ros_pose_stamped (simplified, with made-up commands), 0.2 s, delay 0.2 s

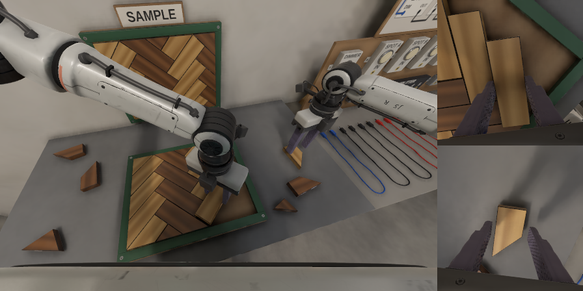R 496 -287 49, -1 0 -100, 39 -92 0, 59. L 318 5 57, 0 0 -100, -50 -86 0, 49. Base. Head 0 52. Camera 145 0 498, 62 0 -78, 0 -100 0
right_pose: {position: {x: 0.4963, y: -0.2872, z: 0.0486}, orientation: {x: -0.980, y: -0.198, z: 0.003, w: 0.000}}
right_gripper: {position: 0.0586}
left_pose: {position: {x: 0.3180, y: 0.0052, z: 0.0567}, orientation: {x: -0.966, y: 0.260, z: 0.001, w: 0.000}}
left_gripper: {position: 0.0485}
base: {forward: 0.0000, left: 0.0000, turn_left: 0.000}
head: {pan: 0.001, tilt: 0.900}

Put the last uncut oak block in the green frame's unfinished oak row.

right_pose: {position: {x: 0.4965, y: -0.2862, z: 0.0291}, orientation: {x: -0.980, y: -0.198, z: 0.003, w: 0.000}}
left_pose: {position: {x: 0.3149, y: 0.0069, z: 0.0426}, orientation: {x: -0.965, y: 0.259, z: -0.011, w: 0.043}}
left_gripper: {position: 0.0387}
base: {forward: 0.0000, left: 0.0001, turn_left: 0.000}
head: {pan: -0.001, tilt: 0.899}
